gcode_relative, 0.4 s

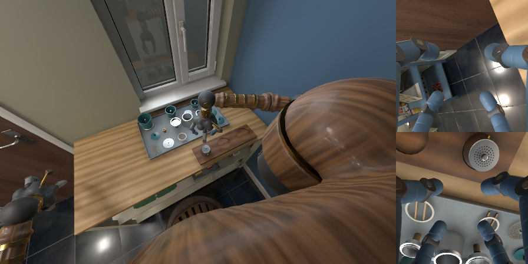R 478 -290 149, -1 0 -100, 52 86 0, 77, tips 0 -49 179, 48 0 179, 0 48 179, -48 0 179. L 560 578 154, 59 40 -70, 28 -92 -29, 90, tips 0 55 179, 54 0 179, 0 -55 179, -54 0 179. Base. Head -29 57. Camera 96 -33 859, 48 -26 -83, -48 -88 0

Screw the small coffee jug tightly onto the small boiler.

T1 G91 G1 X81.6 Y-27.6 Z-7.0 A0.0 B-0.2 C15.7 S77.6
T2 G91 G1 X0.1 Y-0.3 Z0.1 A0.0 B0.0 C0.0 S89.9
